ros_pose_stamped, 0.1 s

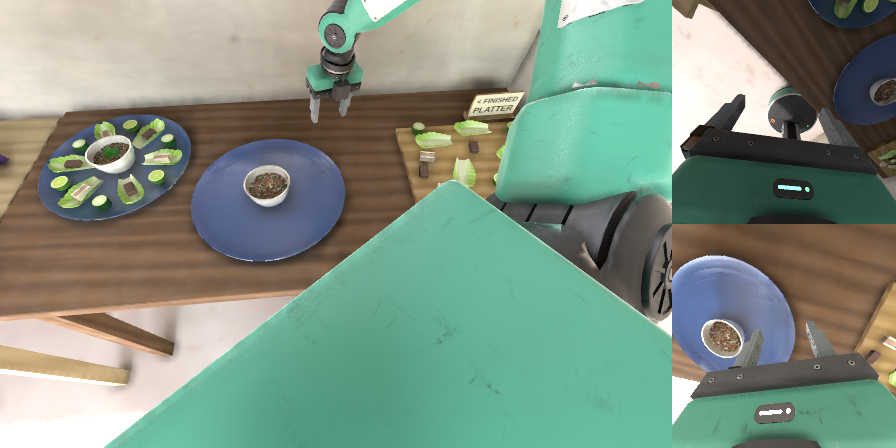R 583 -423 173, 17 4 -98, -25 -97 -8, 64. L 609 202 350, 0 0 -100, 0 -100 0, 110. Head -40 58. Camera 109 -45 643, 40 -34 -85, -64 -77 0
right_pose: {position: {x: 0.5828, y: -0.4235, z: 0.1732}, orientation: {x: -0.988, y: 0.128, z: -0.084, w: 0.029}}
right_gripper: {position: 0.0643}
left_pose: {position: {x: 0.6094, y: 0.2022, z: 0.3502}, orientation: {x: -1.000, y: 0.000, z: 0.001, w: 0.000}}
left_gripper: {position: 0.1100}
head: {pan: -0.700, tilt: 1.011}

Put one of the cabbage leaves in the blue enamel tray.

right_pose: {position: {x: 0.5777, y: -0.4773, z: 0.1962}, orientation: {x: -0.989, y: 0.112, z: -0.099, w: -0.001}}
left_pose: {position: {x: 0.6094, y: 0.2024, z: 0.3507}, orientation: {x: -1.000, y: 0.000, z: 0.001, w: 0.000}}
